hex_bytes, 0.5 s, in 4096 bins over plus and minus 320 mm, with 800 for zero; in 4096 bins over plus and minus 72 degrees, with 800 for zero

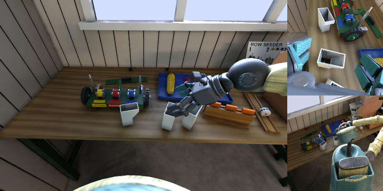R 125 348 353, -65 70 29, 41 1 91, 107. Base. Camera 494, 0 67 74, 100 0 0

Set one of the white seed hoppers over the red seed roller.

7B07FC8C481F8027E20BA800800800
